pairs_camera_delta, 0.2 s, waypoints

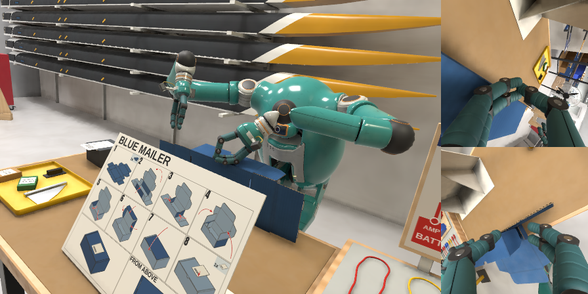R -146 -85 1022, -9 98 -20, -37 16 92, 44, tips 0 -31 146, 12 30 147, -12 30 147. L -4 34 883, -80 58 16, -59 -73 -35, 0, tips 0 12 143, 12 4 142, -12 6 141. Base. Camera 465, 10 -95 -29

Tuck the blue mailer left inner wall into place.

R: position x=-9 y=+5 z=-11 rotation rx=+9.1 ry=-8.2 rz=-1.2 grip=-9 thumb thumb_x=+0 thumb_y=+4 thumb_z=-1 index index_x=+0 index_y=-4 index_z=-1 middle middle_x=+0 middle_y=-4 middle_z=-1 | L: position x=-3 y=+19 z=+8 rotation rx=+0.6 ry=-0.1 rz=-0.2 grip=+2 thumb thumb_x=+0 thumb_y=+0 thumb_z=+0 index index_x=+0 index_y=-11 index_z=+4 middle middle_x=+0 middle_y=-14 middle_z=+5 | base forward=+0 left=+0 turn_left=+0.0
